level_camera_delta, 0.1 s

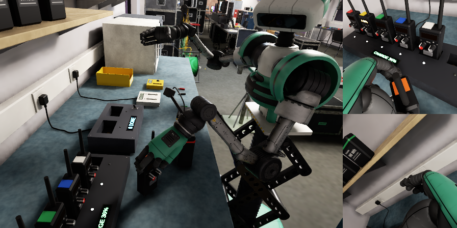R -55 153 967, -22 14 -96, -97 3 23, 96, tips 15 -12 123, 21 106 124, 4 106 125, -13 107 122, -28 104 102. L -36 427 502, -32 91 26, 62 -1 79, 55, tips 15 -12 124, 24 -82 125, 6 -82 125, -10 -41 57, -22 -41 52. Camera 561, 3 47 88, 100 -7 0

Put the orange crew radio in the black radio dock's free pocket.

R500500500 L499470501500496500484t503473495i499513498m500513497r500499500l500500500
